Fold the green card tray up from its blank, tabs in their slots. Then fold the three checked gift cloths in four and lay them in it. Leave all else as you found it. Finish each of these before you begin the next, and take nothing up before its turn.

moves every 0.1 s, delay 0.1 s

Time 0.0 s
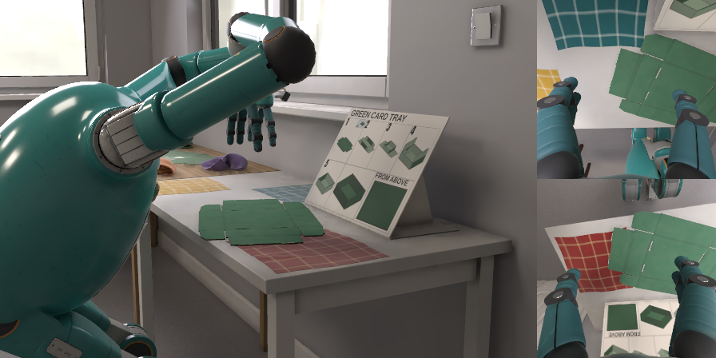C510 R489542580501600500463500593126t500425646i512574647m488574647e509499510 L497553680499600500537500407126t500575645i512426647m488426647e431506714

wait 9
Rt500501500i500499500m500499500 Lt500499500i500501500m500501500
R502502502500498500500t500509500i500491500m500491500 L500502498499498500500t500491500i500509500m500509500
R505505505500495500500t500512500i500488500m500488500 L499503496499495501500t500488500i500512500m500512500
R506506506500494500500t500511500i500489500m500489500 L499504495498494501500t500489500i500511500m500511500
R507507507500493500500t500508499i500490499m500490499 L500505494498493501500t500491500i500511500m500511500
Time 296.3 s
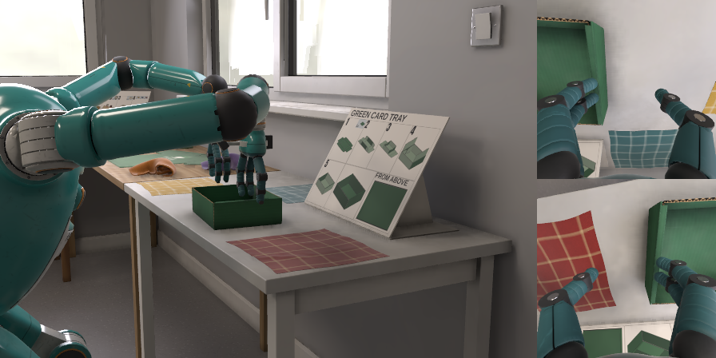C510 R492574598500600500465500594080t500451645i512548647m488548647e485525524 L465576670500600500464500593080t500549646i512452647m488452646e396506698

R500504500 L500504501e501499499
R500505500 L500503500e501499499
R500505500 L500504500
R500504500 L500505500
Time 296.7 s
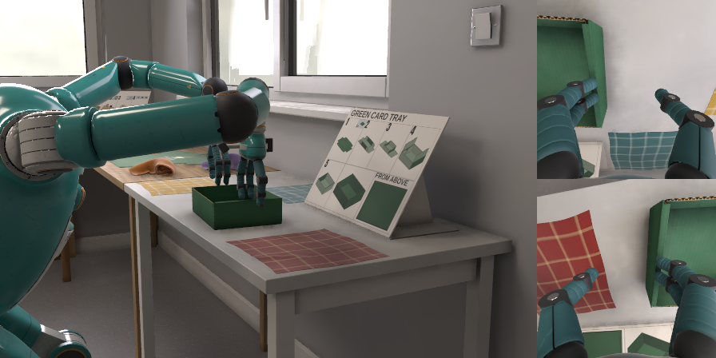C510 R492575598500600500465500594080t500451645i512548647m488548647e485526524 L465578670500600500465500593080t500549646i512452647m488452646e396506698

R500505499 L500507501500500501500i500499500
R501507499m500501500 L500508501
R501509499 L500510501
R500510500i500499500 L500511501i500499501
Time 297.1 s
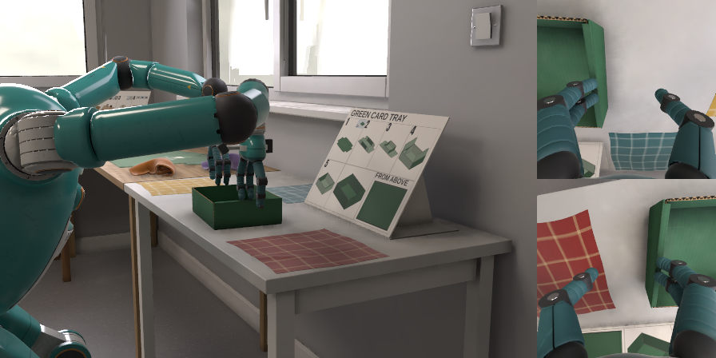C510 R492576598500600501465499594080t500451645i512549646m488548646e485526523 L465578669501600499465501594080t500549646i512453646m488452646e396506698

R500510500 Li500498501
R501510499 L499511502
Ri500499501 Lm500499501
Li500498502
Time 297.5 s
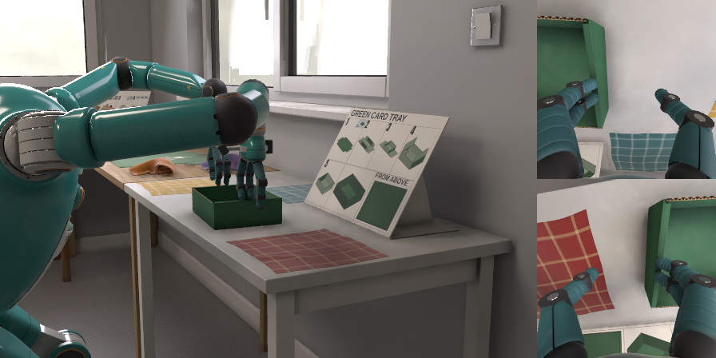C510 R492576598500600503465497594080t500451645i512549646m488548646e485527523 L465578669501600498465503594080t500549646i512453646m488452646e396507698

Rm500500501 L500510501
Ri500498501 Li500498502
Ri500498502 Lm500500501
R500503500t500492500i500507502m500509501 L500504501t500508500i500488501m500491501
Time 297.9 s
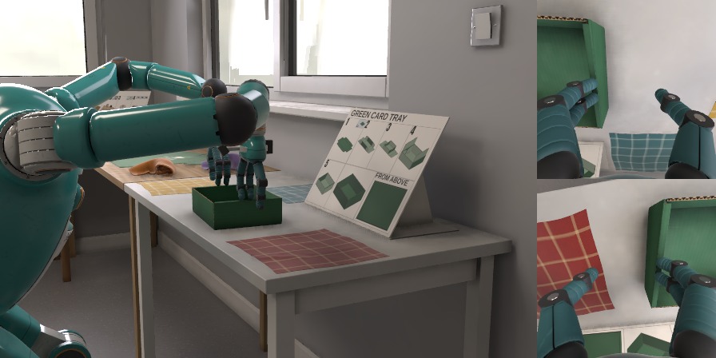C510 R492576598500600503465497594080t500451645i512549646m488548646e485527523 L465578669501600497465503593080t500549646i512453646m488452646e396507698

R501492500495500499500t500484500i500517501m500519500 L499493501504500502500t500516500i500478500m500480500
R500484500495498499500t500484501i500524500m500523500e498485510 L500484500504502502500t500517500i500471498m500476499
R499479500496496499500t500489500i500516499m500516499 L500479499504504501500t500513500i500484499m500485499
R499482499497494499500t500493500i500505499m500505500 L499481498503506501500t500508499i500497499m500496499
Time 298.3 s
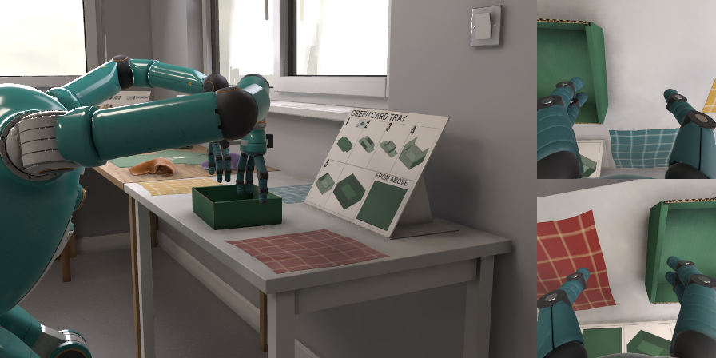C510 R492572598500600499463501593114t500436646i512568647m488568647e485524525 L465574670499600501466499594117t500565646i512429646m488432647e396505698

R500487498499490500500m500498500 L500485497501510501500i500505501m500502500
R501490496500487500500 L500489495500513501500t500501500
R500491495500486500500 L500490492500515500500i500502500
R499492493500485500500 L499490488501515500500
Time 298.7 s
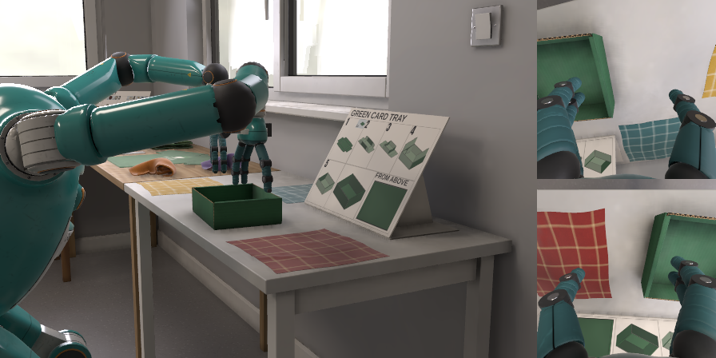C510 R492566596501600497449503586120t500431646i512568647m488568647e484521525 L465568668499600502482498598121t500570645i512431647m488432647e396503696

R499493491500485500500 L499491485501515500500
R499495490500486500500 L500493483500514500500
R500496489500486500500 L500495481499514500500
R499497489500487500500 L499497480500513500500e506495494
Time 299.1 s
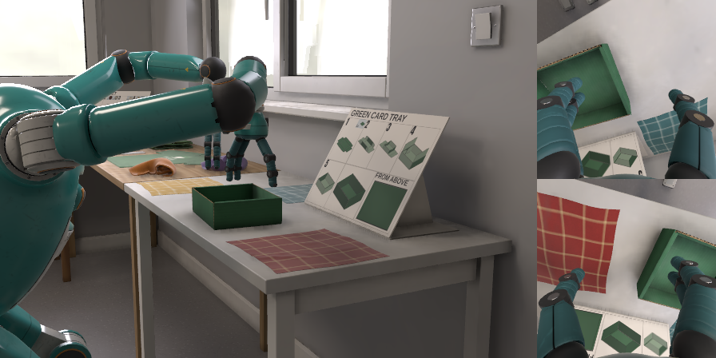C510 R492563592502600498432503573120t500431646i512568647m488568647e484520522 L464564661500600503504497600121t500569646i512432647m488432647e398502695

R499498489500488500500 L500498480500512500500e507494493
R499499489500489500500 L500499482500510500500
R499499490500491500500 L500499483500509500500
R499500493499494501500 L500500488500507500500
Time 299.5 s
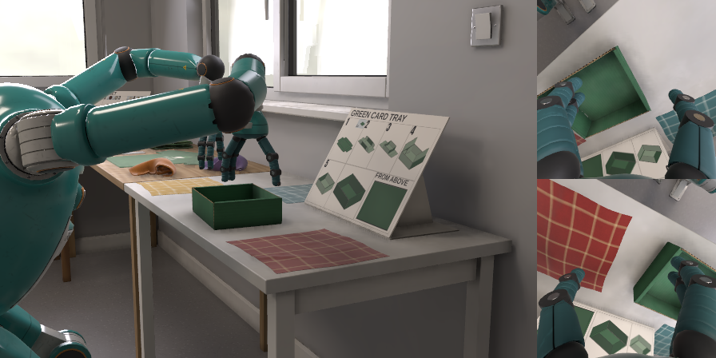C510 R492562588502600498420503560120t500431646i512568647m488568647e484520517 L464563653500600503521497598121t500569646i512432647m488432647e401500692

R500500497 L500500494
R500500500500499500500
hold
hold
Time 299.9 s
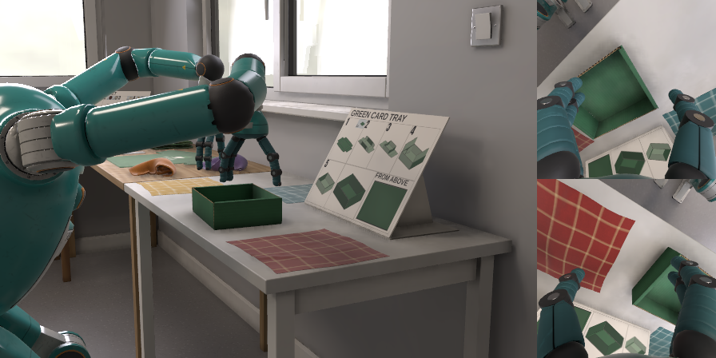C510 R491562586502600498417503556120t500431646i512568647m488568647e484520515 L464563651500600503525497597121t500569646i512432647m488432647e402500691

B500499500
B501495500
B503489500
B504484500
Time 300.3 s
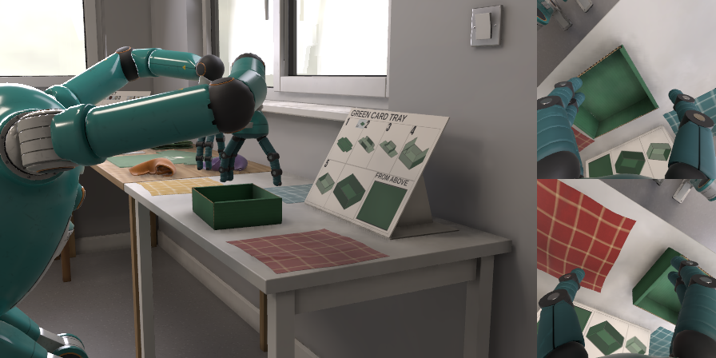C510 R492562586502600498417503556120t500431646i512568647m488568647e484520515 L465563650501600503525497597121t500569646i512432647m488432647e402500691

B505479500
B506474500
B508470500
B509468500
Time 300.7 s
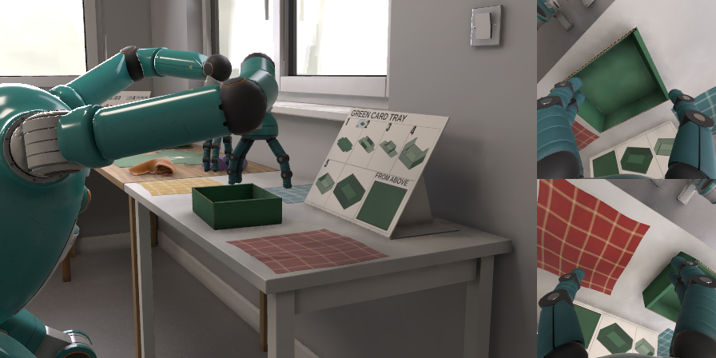C510 R498562577502600498417503556120t500431646i512568647m488568647e489520508 L471563642500600503525497597121t500569646i512432647m488432647e407500683

B509466500
B508464500
B508464500
B509464500
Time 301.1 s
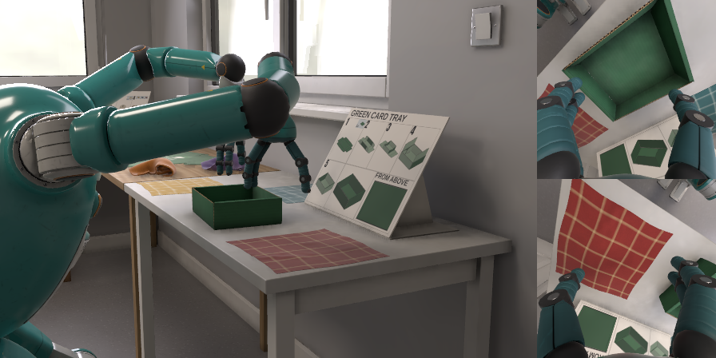C510 R507562565502600498417503556120t500431646i512568647m488568647e498520495 L480563629500600503525497597121t500569646i512432647m488432647e416500671

B509466500
B508468500
R500500500 B507471500
B506474500
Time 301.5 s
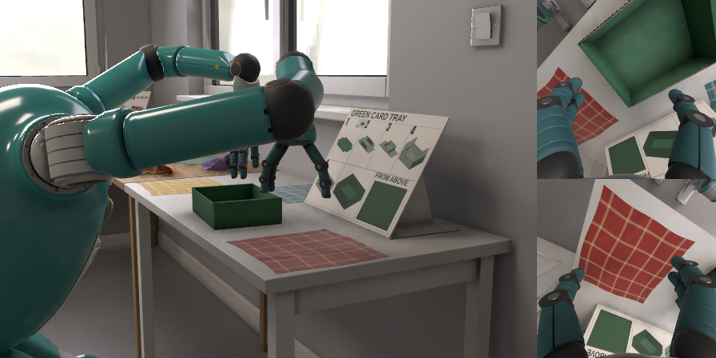C510 R516562552502600498417503556120t500431646i512568647m488568647e507520483 L489563617500600503525497597121t500569646i512432647m488432647e425500659

B505479500
B504484500
B503490500
B502495500
